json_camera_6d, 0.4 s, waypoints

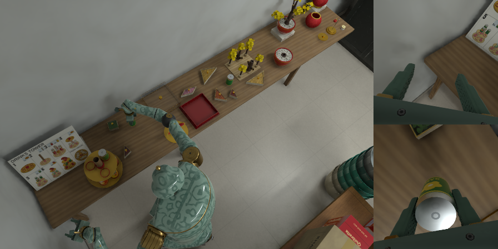R -398 -33 2025, -8 42 90, -10 -90 42, 52. L -670 595 1627, -83 2 55, 26 -87 42, 68. Base. Camera 1942, 4 -42 -91
{"right": {"position": [-0.398, -0.033, 2.025], "rotation": [-0.991, 0.061, -0.115, -0.104, -0.904, 0.415], "gripper": 0.052}, "left": {"position": [-0.670, 0.595, 1.627], "rotation": [-0.492, -0.490, -0.720, 0.255, -0.872, 0.419], "gripper": 0.068}, "base": [0.000, 0.000, 0.000]}

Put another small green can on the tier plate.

{"right": {"position": [-0.390, 0.024, 1.925], "rotation": [-0.852, 0.441, -0.283, -0.519, -0.782, 0.345], "gripper": 0.045}, "left": {"position": [-0.670, 0.595, 1.627], "rotation": [-0.492, -0.490, -0.720, 0.255, -0.872, 0.419], "gripper": 0.068}, "base": [0.000, 0.000, 0.000]}
